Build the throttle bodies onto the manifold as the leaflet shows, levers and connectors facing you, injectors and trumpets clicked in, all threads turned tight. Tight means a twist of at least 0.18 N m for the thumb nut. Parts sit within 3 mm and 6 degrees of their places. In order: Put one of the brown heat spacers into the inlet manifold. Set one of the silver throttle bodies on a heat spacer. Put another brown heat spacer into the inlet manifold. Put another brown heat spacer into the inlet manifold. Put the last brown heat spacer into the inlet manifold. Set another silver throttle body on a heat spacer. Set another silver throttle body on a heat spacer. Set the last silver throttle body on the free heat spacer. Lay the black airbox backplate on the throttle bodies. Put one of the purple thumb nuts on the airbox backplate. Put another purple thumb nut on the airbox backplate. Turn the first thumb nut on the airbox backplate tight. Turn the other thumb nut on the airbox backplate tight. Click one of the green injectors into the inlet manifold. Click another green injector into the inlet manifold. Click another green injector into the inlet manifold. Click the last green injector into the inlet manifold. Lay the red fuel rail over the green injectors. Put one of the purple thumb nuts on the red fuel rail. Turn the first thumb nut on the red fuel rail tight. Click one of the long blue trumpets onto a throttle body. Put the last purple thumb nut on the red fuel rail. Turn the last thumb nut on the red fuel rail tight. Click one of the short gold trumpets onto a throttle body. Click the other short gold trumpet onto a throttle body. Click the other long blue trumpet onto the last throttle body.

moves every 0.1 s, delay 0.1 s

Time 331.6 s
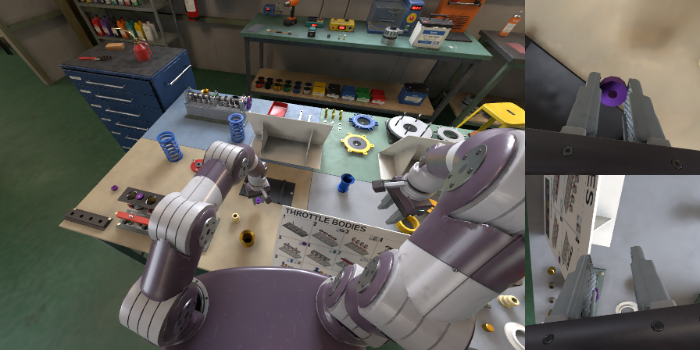C552 R589640316500600500488500599037e554543272 L493702365500600501405501468026e476594325 E500552

L496439498499498501500
L487448496499490501500
L476460494499482500500
L461474490500471500500
L448487487499462500500
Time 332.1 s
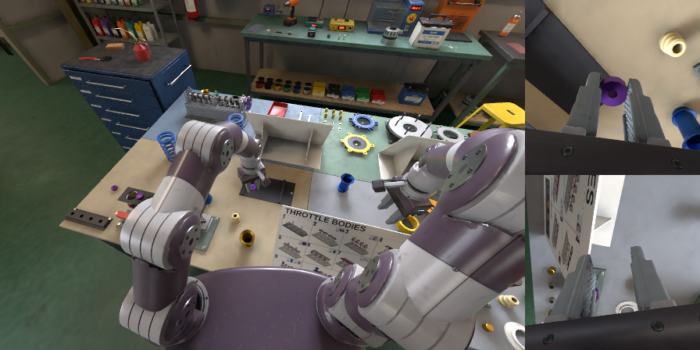C552 R589640316500600500488500599037e554543272 L486676364501600501413501451026e470572316 E500552

L440495485499456500500
L438498484499453501500
L437499484500452501500
L436499484500451501500
L436500483499451501500
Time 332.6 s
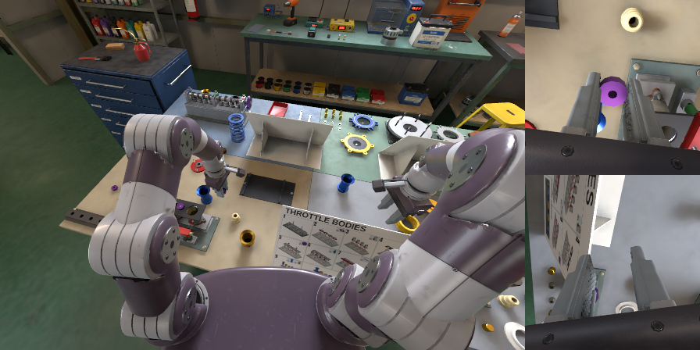C552 R589640316500600500488500599037e554543272 L455674357501600501476501403026e454564311 E500552

L437500484499452501500
L437500484500452501500
L436500483500452501500
L435499483499451501500
L434499483499450501500
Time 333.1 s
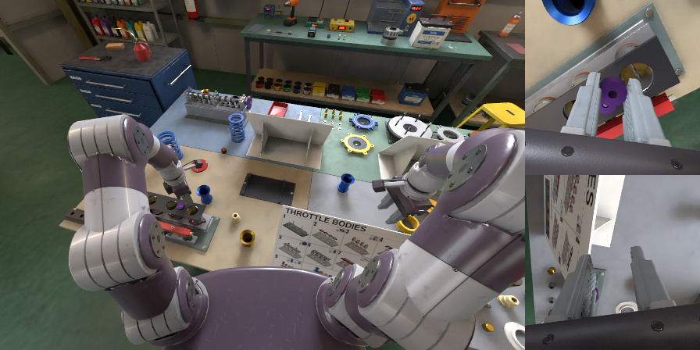C552 R589640317500600500488500599037e555543272 L422674349501600501559500419026e436563307 E500552

L436500483499451502500
L436500484500451502500
L436500484500451502500
L437500484499452501500
L439501484499453501500
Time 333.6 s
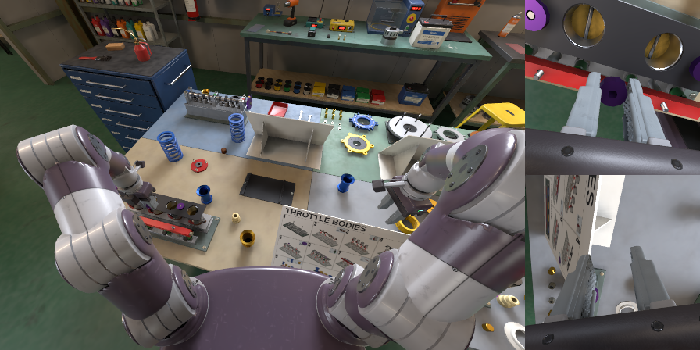C552 R589640317500600500488500599037e555543272 L389674341501600500600499495026e418566303 E500552

L443503485500456501500
L461512490500470502500
L482521495500486502500
L495516498500495501500
hold
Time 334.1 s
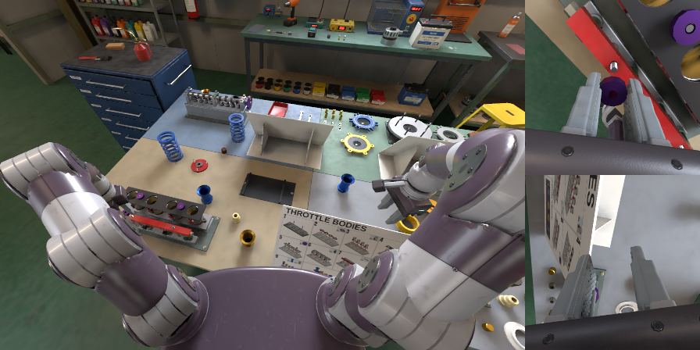C552 R589640317500600500488500599037e555543272 L369680337500600500588500547026e405574301 E500552

hold
hold
hold
hold
L501500499
hold
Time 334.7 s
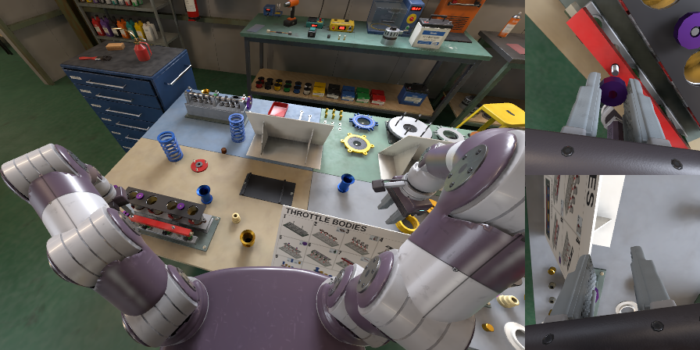C552 R589640317500600500488500599037e555543272 L368681337500600500588500547026e404575302 E500552

L501499499
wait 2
L500504502
L499509504
L499510504
L499508502
